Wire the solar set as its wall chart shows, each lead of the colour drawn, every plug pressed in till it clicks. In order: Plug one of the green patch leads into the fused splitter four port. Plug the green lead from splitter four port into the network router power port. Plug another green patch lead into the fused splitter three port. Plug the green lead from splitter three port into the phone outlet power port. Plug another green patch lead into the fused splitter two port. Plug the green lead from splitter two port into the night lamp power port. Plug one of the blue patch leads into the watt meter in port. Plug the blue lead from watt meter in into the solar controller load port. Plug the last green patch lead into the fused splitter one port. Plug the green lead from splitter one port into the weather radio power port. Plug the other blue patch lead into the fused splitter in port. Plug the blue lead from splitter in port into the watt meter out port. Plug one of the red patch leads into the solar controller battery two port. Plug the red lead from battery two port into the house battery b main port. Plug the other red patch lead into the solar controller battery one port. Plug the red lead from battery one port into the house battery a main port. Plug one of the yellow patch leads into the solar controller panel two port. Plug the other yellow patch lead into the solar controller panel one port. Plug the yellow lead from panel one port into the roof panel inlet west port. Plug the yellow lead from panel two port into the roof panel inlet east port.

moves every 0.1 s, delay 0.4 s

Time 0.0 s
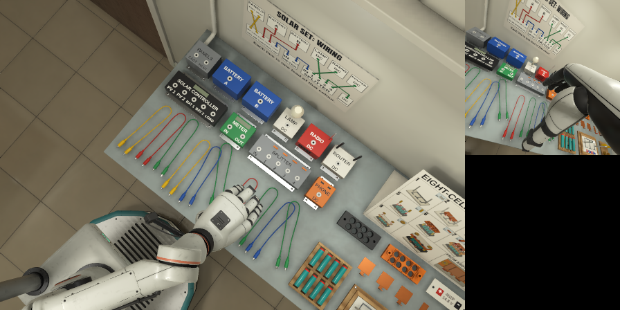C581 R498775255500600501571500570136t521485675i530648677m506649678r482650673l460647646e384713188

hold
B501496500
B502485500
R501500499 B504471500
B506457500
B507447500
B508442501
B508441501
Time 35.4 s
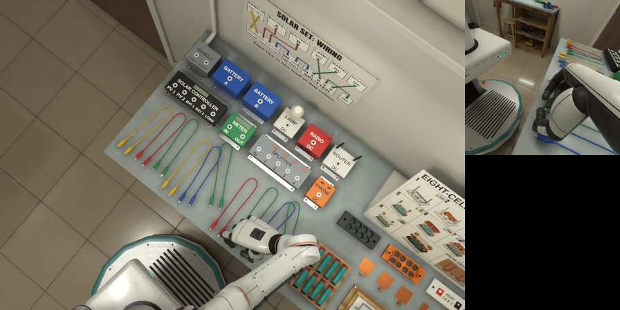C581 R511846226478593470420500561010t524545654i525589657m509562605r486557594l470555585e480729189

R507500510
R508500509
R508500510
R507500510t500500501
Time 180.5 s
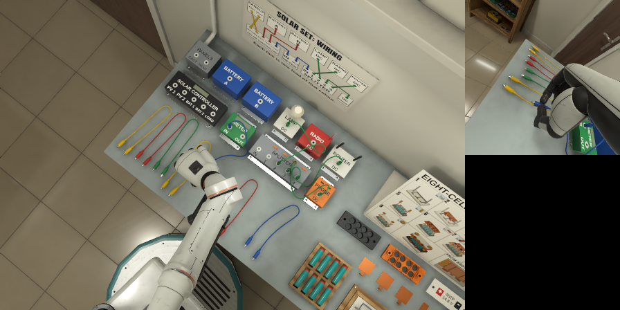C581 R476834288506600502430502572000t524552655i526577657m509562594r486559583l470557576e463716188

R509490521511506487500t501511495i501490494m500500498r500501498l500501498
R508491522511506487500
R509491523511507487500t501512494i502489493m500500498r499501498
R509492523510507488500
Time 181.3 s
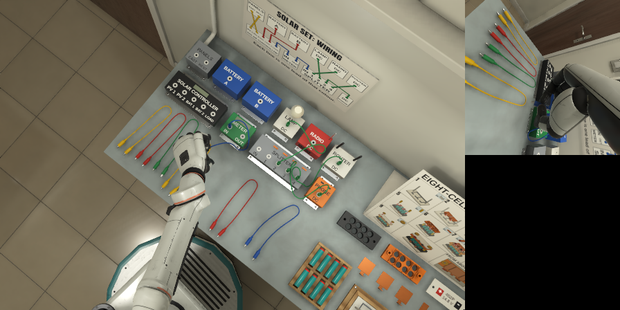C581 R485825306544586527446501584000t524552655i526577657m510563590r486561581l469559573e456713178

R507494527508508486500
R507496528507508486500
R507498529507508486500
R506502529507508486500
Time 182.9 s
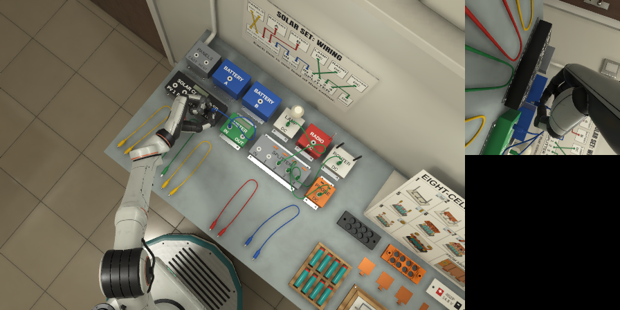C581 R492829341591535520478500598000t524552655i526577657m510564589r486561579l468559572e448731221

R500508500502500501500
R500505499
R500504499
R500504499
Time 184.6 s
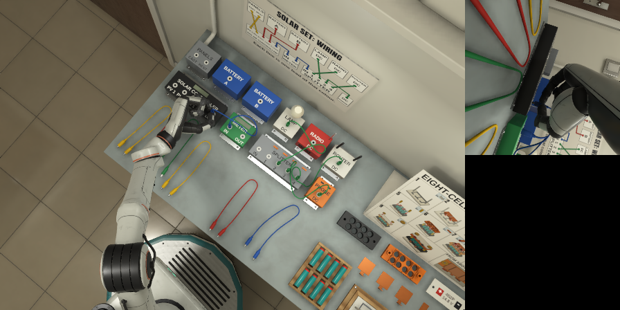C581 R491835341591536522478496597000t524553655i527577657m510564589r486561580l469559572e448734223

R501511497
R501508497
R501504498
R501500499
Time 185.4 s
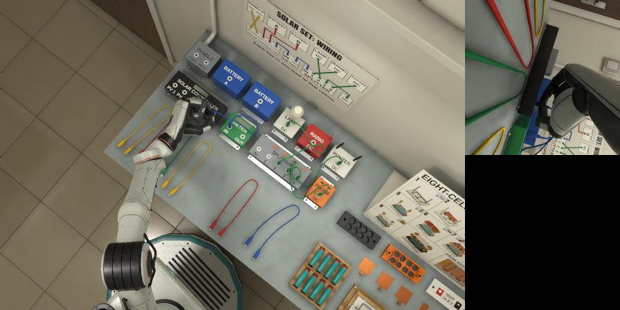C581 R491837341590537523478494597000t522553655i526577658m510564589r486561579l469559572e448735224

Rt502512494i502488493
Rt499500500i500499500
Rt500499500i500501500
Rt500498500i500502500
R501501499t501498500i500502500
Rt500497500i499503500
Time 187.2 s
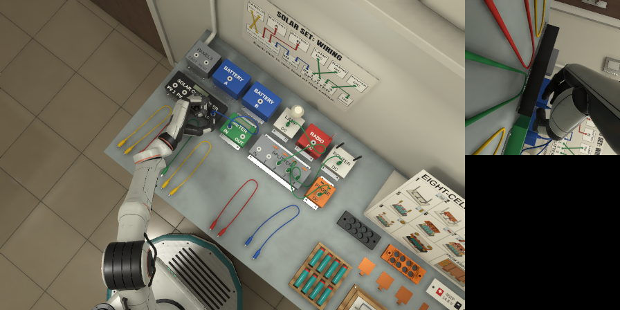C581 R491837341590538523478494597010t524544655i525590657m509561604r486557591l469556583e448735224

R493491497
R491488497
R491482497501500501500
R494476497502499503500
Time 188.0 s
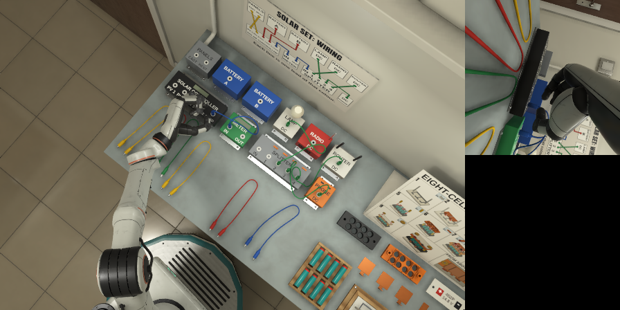C581 R487831340589538523478493597010t524544655i525590657m509561605r486557593l470556585e447732221

R489489486496491514500
R488493485495491514500
R487495485495492513500
R487498484494492513500
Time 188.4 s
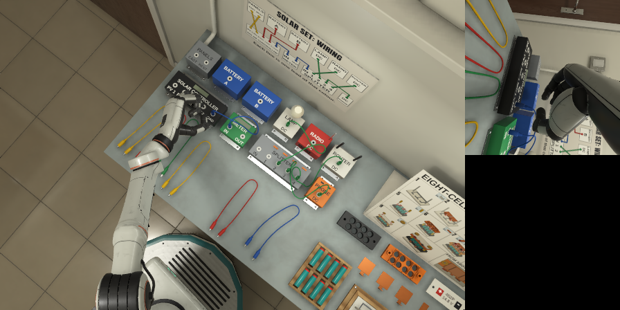C581 R484822338580552531471489595010t524544655i525590657m509561605r486557593l470556585e450724209

R488499485493491513500
R488500485493491513500
R488500486493492512500
R488501485492492513500
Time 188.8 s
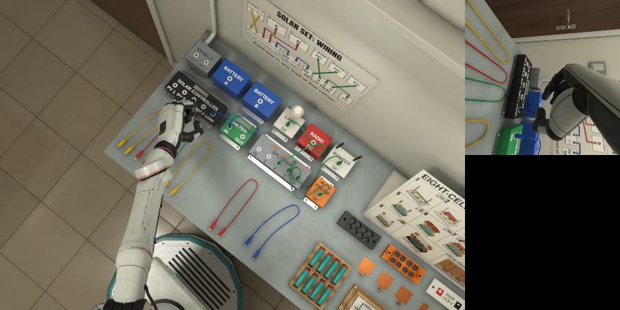C581 R477820332564568536460489591010t524544655i525590657m509561605r486557593l470556585e453718196

R488502486491491513500
R488503486490491512500
R487504486489491512500
R487504486489492512500
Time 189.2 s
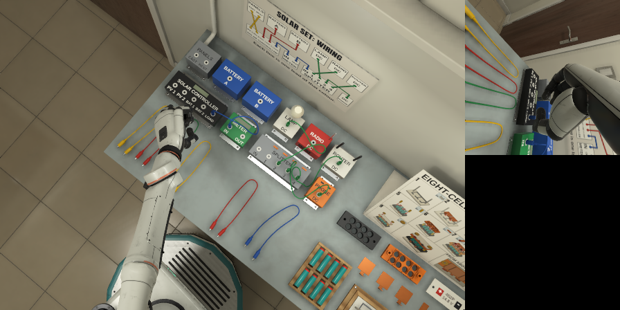C581 R471821326546581535450491586010t524544655i525590657m509561605r486557593l470556585e454716189

R488504487488492512500
R489505488488492512500
R489507489488492512500
R489508489487492511500
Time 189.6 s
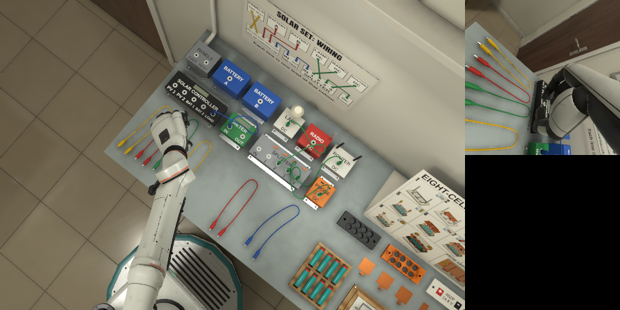C581 R464823320527592528440494580010t524544655i525590657m509561605r486557593l470556585e456715188

R490509490486493511500
R491511492486493511500
R492512493487493511500
R493514494486494511500
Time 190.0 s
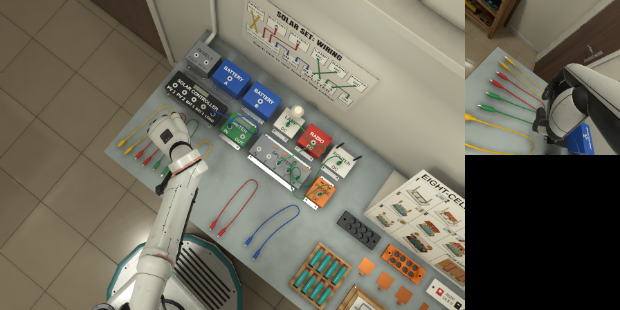C581 R457825314509599514431496572010t524544655i525590657m509561605r486557593l470556585e459717193

R494515495486494511500
R495517496486494511500
R495518496487495509500
R495519496489496507500
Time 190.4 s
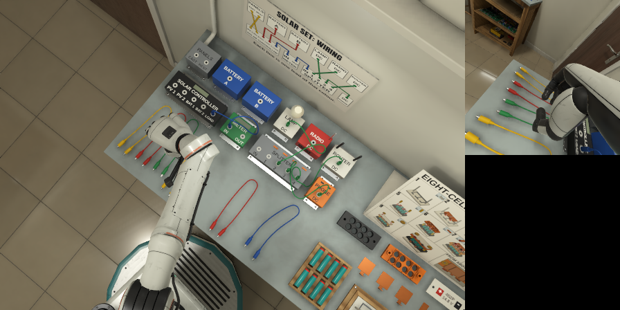C581 R453830310493600495424498565010t524544655i525590657m509561605r486557593l470556585e462722204

R496514497493498505500
R498506498
R499500498499500501500
hold
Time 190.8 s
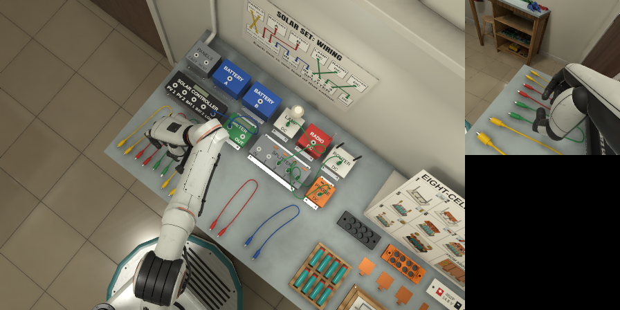C581 R449837307481595474419500559010t524544655i525590657m509561605r486557593l470556585e467731218

hold
R496500492
R490501485
R485502478
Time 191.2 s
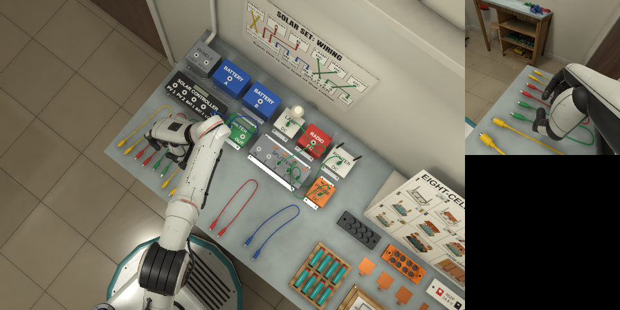C581 R448840306478593469418500557010t524544655i525590657m509561605r486557593l470556585e468735223

R482503475
R480504471
R480506470
R484509475
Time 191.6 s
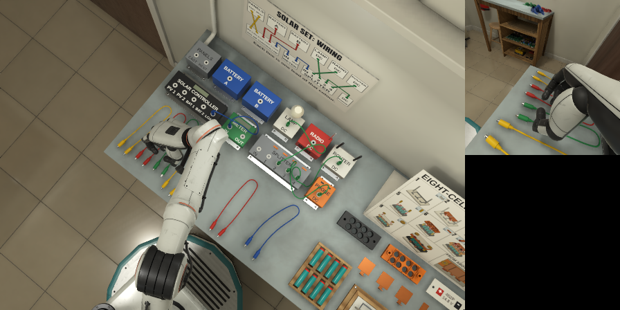C581 R446840302478593469418500558010t524544655i525590657m509561605r486557593l470556585e467733221

R488513481
R493514489
R498513496
R503508502
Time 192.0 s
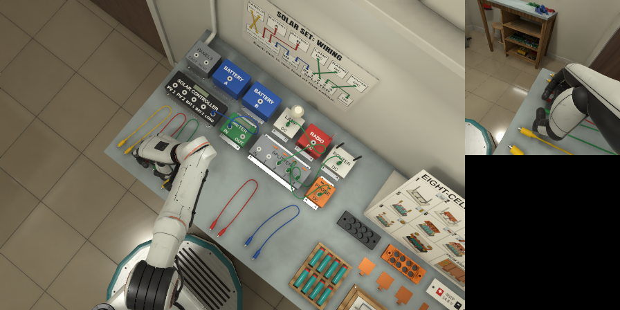C581 R437843290478593470418500558010t524544655i525590657m509561605r486557593l470556585e463727213

R506503507
R507499509
R507500509
R508500509
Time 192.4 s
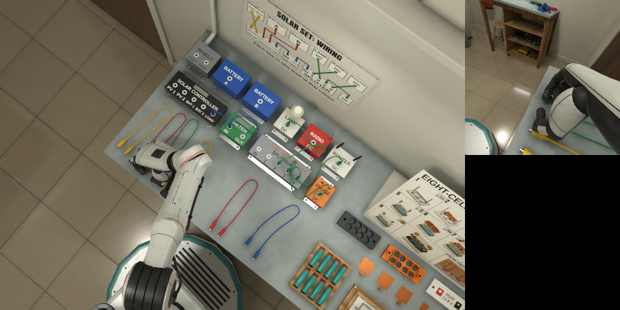C581 R435849287478593469418500558010t524544655i525590657m509561605r486557593l470556585e462727213

R508499509
R507499509
R507500509i500499500
R507500509
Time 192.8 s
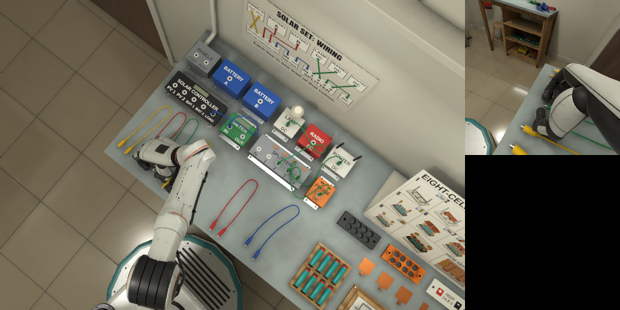C581 R438850291478593469418500557009t524545655i525590657m509561605r486557593l470556585e464729216

R507500508
R504501505
R501502501
hold
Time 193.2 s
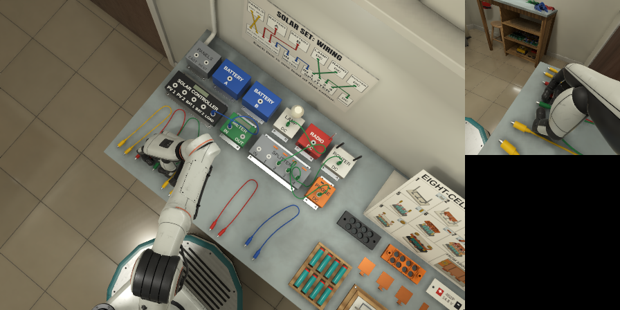C581 R441850296478593469418500557009t524545655i525589657m509561605r486557593l470556585e465731219

hold
Ri499500500
hold
Rt500504500i500495500
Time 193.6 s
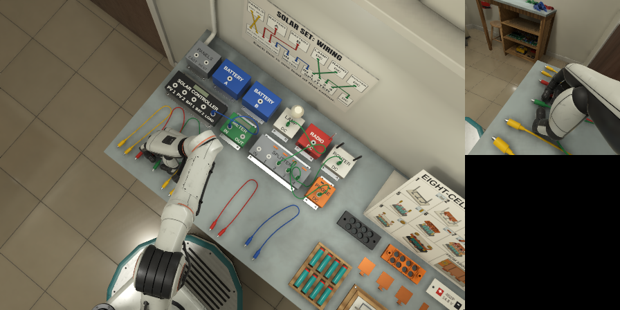C581 R442850298478593469418500557009t524545655i525589657m509561605r486557593l470556585e466733221

hold
Rt500504500i501495500
Rt500503500i501495500
R501501498t500503500i501495500
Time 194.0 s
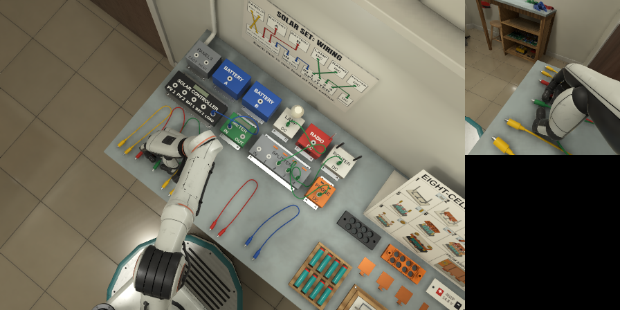C581 R442850298478593469418500558009t524545655i525589657m509561605r486557593l470556585e466733221

Rt500503500i500495500
Rt499503500i500495500
Rt499499500i499500500
Rt500502499i501497498m500500499r500500499l500500499
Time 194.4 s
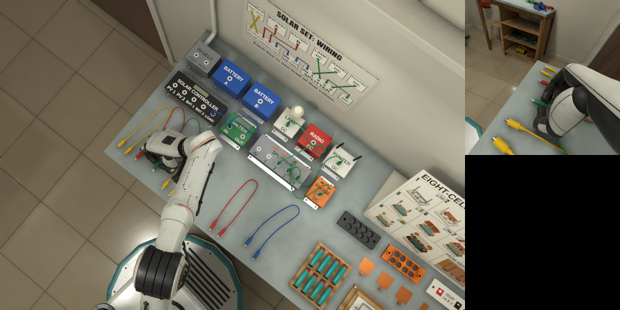C581 R442850298478593470418499557001t525550655i526582657m509561605r486557593l470556585e466733221

Rt501506497i502493496m500500496r500500496l500500496
Rt501510495i502490494m500500495l501500496
Rt501509496i501491495m500500495r500500496l501501496
Ri501492497m500500495r500500496l501501496
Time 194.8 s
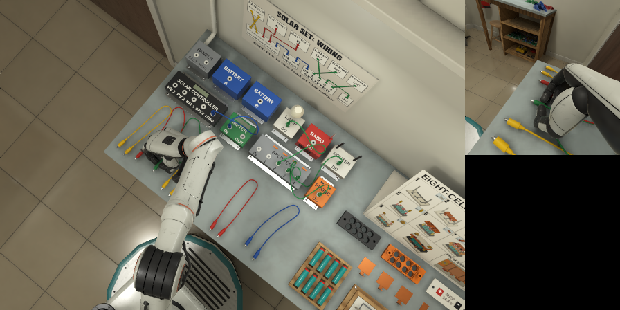C581 R443850298478593469418500558000t525551654i526579657m509561605r486557593l470556585e466733221

Rt500505499i500496499m500500496r500500496
Rt500506498i501494498m500500496r500501496l500501497
Rt500507497i501493496m500500496r500501496l500501497
R500499499t501508497i502492496m500500496r499501496l500501497
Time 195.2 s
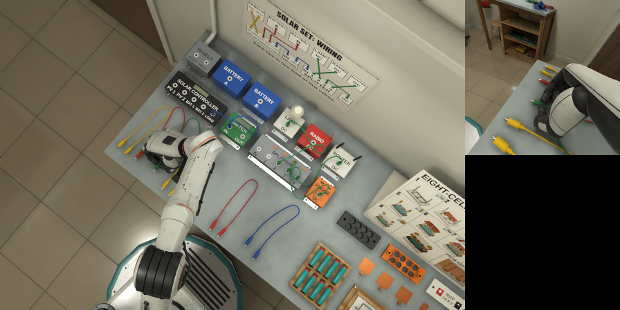C581 R443851298478593469418500558000t525552653i526577655m509562599r486557588l470556580e466733221

R500496499t501509496i502491495m500501496r499501497l500501497
R499489499501500499500t501508497i501492496r499501497
R499481498t500505498i500496498m500502498r500502498l500501498
R499473498503501498500t500504499m500502498
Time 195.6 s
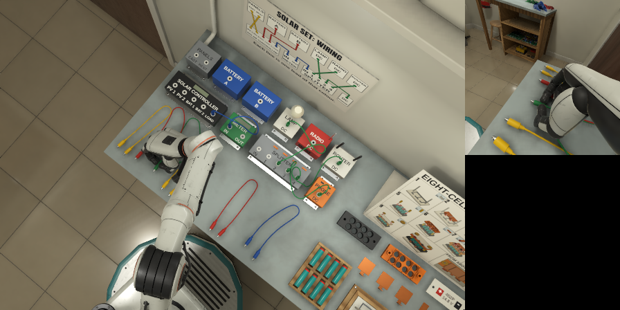C581 R443850298478593469418500558000t525552654i526577656m509562593r486558583l470558575e466733221

R500465498505503496500m500501499r500502499
R499457497507506495500t501504498
R498452496508508494500t501506497i501495497
R498448495508509493500t501507497i501494497
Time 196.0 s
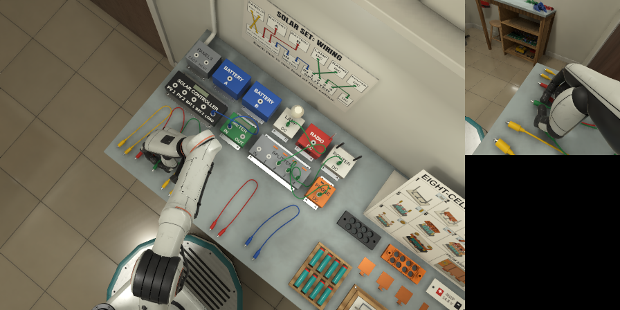C581 R442845298479593471418500558000t524552654i526578656m509564590r486560580l469559573e466731219

R499446495507510492500t501508496i501493496
R500445495507510492500t502509496i502492496
R499445495507510492500t502510495i502491495
R499446495507510492500
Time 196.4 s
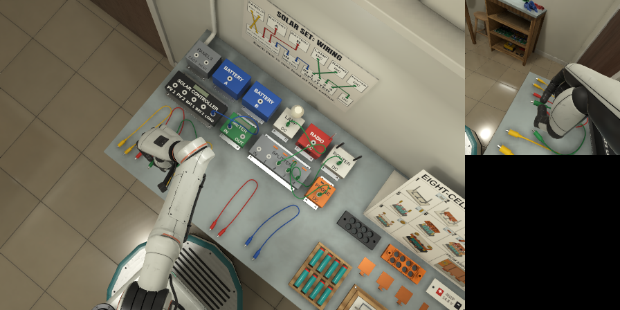C581 R442827297484597483425500566000t524552654i526578656m509564589r486561579l469559572e461721203

R499446496506510491500t501511495i501490495
R499446496506510491500
R499445496506510491500
R500446496505510491500
